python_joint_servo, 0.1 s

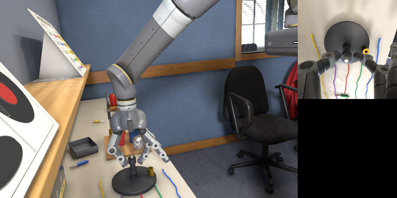R joints -39 83 -54 88 63 63 110, 641 23 84, 0 0 -100, -99 -15 0, 30, tips 0 -28 175, 30 105 172, 0 25 178, -30 105 172. Torso joints 935. Base. Camera 587 651 430, -2 -97 -23, -100 4 -8
arm.servo_j([-0.681, 1.447, -0.936, 1.543, 1.098, 1.107, 1.922])
arm.gripper.move(0.030)
arm.move_thumb(0.000, -0.028, 0.175)
arm.move_index(0.030, 0.105, 0.172)
arm.move_middle(0.000, 0.025, 0.178)
arm.move_ring(-0.030, 0.105, 0.172)
torso.move(0.935)
base.move(0.000, 0.000, 0.000)

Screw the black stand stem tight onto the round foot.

arm.servo_j([-0.595, 1.351, -0.793, 1.542, 0.989, 0.962, 1.549])
arm.gripper.move(0.033)
arm.move_thumb(0.000, -0.029, 0.175)
arm.move_index(0.030, 0.117, 0.164)
arm.move_middle(0.000, 0.027, 0.178)
arm.move_ring(-0.030, 0.117, 0.164)
torso.move(0.936)
